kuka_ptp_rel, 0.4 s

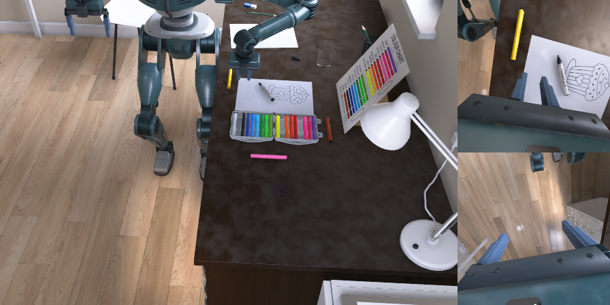R joints 114 52 -88 108 -69 105 -120, 400 -221 1064, -1 -1 -100, 0 100 -1, 110. L joints 67 71 -78 121 93 -97 49, 302 302 836, -32 0 -95, 1 100 0, 27. Torso joints 329. Base. Camera 1853 335 1937, -72 -4 -70, -6 100 1

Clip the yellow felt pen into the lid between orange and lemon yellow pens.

R: PTP_REL {A1 0.11, A2 -0.04, A3 0.06, A4 -0.02, A5 0.10, A6 0.10, A7 0.06}
L: PTP_REL {A1 -1.52, A2 -5.05, A3 -5.11, A4 7.83, A5 1.26, A6 2.54, A7 12.84}
